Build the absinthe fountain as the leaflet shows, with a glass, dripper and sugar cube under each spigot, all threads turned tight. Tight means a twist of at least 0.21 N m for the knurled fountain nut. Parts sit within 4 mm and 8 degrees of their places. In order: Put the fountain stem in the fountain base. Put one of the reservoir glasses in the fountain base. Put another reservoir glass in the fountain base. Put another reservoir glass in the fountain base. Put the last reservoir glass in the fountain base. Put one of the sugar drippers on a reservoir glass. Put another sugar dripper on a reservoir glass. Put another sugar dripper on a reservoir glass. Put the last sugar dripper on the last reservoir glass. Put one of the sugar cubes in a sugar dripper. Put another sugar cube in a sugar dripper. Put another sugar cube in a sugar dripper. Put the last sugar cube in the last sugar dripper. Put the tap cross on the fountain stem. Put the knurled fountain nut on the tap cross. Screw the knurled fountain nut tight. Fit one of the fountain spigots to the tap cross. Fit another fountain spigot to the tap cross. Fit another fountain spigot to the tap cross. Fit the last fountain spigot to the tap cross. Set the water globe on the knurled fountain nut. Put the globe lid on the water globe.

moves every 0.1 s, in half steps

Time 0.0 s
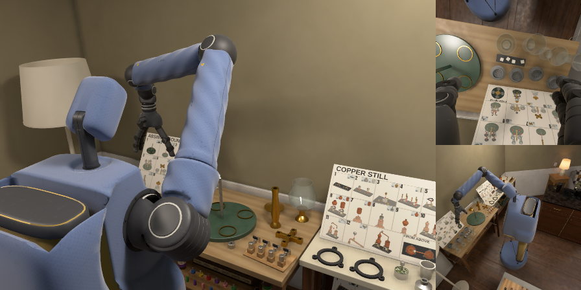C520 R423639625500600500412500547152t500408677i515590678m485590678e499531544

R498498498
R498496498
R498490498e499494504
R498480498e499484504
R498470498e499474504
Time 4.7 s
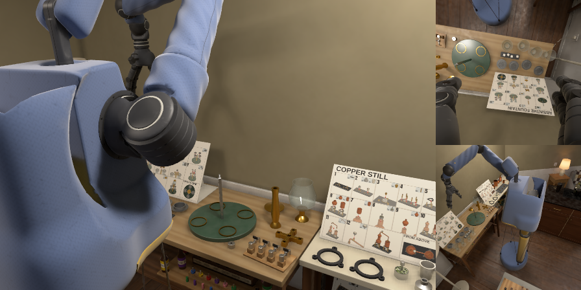C520 R424576625499600500412499547152t500408677i515590678m485590678e499468543

R524498496 B496509503
R524498496500502498500 B496510503
R526498496 B496510503
R528498495500502500500 B495511503
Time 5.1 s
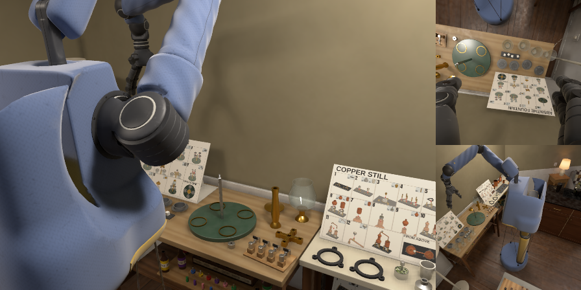C520 R424576625500600500412500547152t500408677i515590678m485590678e498468543

R532498495 B495512504
R534498494e523498490 B495513504
R534498496500502498500 B494513504
R534498496 B494514505
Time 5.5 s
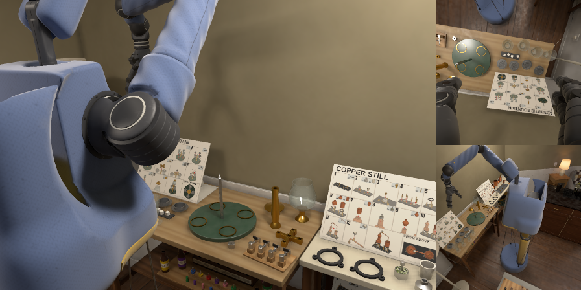C520 R424576625500600500412500547152t500408677i515590678m485590678e497467542

R536498494500502500500 B494514505
R538498496 B494514504
R542498495500502500500 B493515505
R544496495 B493516505
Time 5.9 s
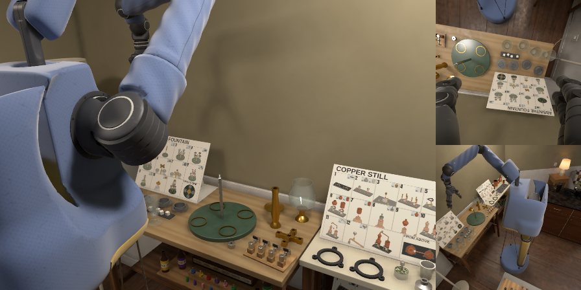C520 R424576625499600500412499547152t500408677i515590678m485590678e496468541

R539498494500502498500e524498486 B493516505
R539498494500502498500e524498486 B493516505
R542498495500502500500e528500487 B493516505
R544498495500502500500 B493516505
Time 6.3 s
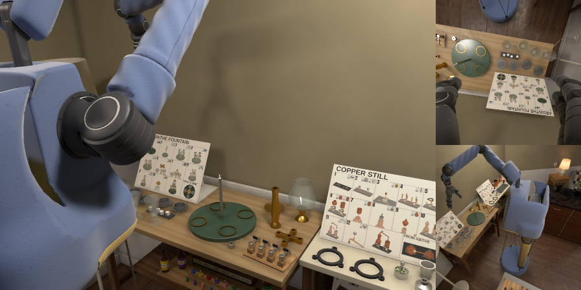C520 R424576625499600500412499547152t500408677i515590678m485590678e493467539

R544498495 B493516505
R544498495500502500500 B493516505
R542498495 B493516505
R542498495500504498500 B493516505
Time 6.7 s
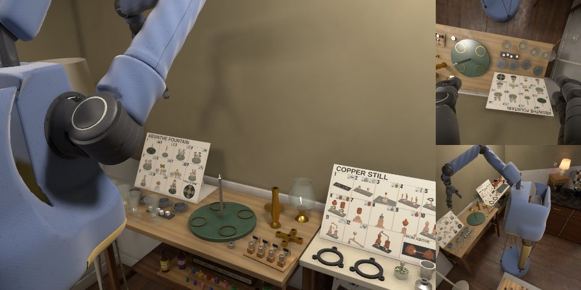C520 R424576625499600500412499547152t500408677i515590678m485590678e492467537

R539498494 B494516505
R539496494e522500486 B494515505
R540498495500502500500e522500484 B494515504
R540498495 B493515504
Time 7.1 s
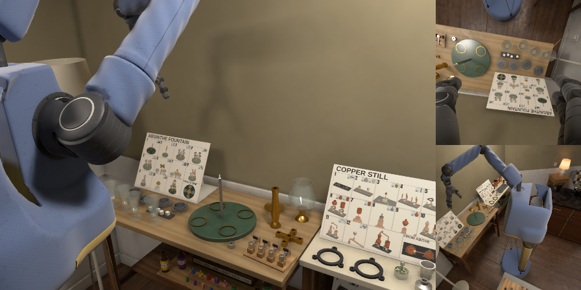C520 R424576625499600500412499548152t500408677i515590678m485590678e489467536

R538498496 B494514504
R536496494500502498500 B494513505
R534498496 B494513504
R532498497 B494513504
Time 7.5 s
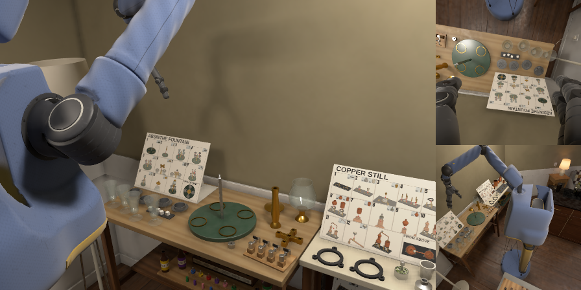C520 R424576625500600500412500547152t500408677i515590678m485590678e486467534

R528498495500502500500 B495512504
R528496495 B496511504
R528498495 B496510503
R524498496e511500492 B496510503
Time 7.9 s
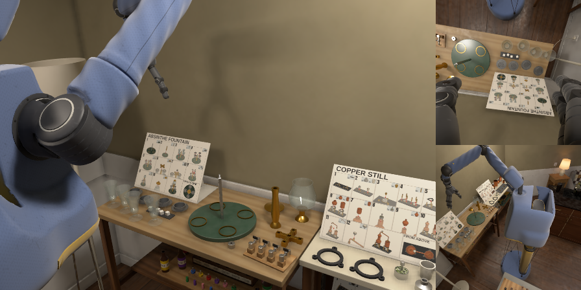C520 R424576625499600500412500547152t500408677i515590678m485590678e484468533

R521498494e507498493 B496509503
R515496495500502498500 B496508502
R515498495 B497507502
R514498498 B497506502
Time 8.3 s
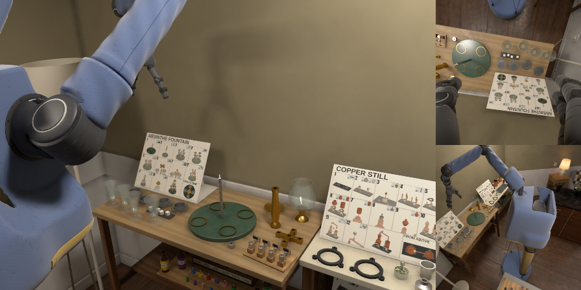C520 R423576625500600500412500547152t500408677i515590678m485590678e481468531

R512498498 B498505502
R510498498 B498504501
R506498499 B499503501
R502498498 B499502501
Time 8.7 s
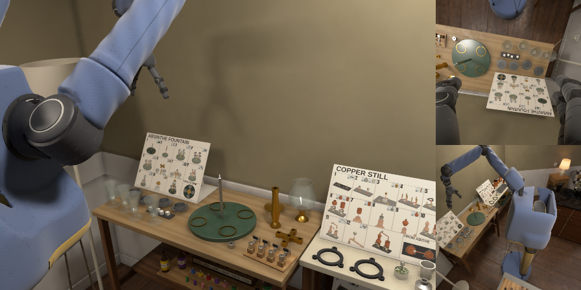C520 R424576625500600500412500547152t500408677i515590678m485590678e480468531

hold
R497496496 B500501500
hold
hold
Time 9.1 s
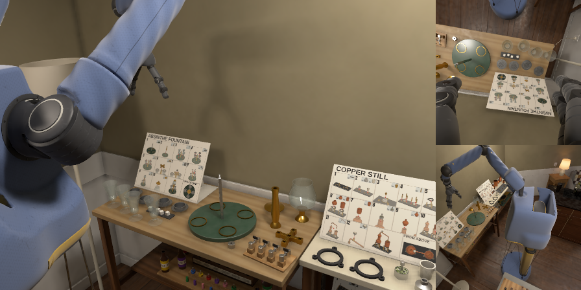C520 R423576625500600500412500547152t500408677i515590678m485590678e480468531

hold
hold
R511502494t500506500i500494500m500494500
R527510490t500512500i500488500m500488500
R542522483
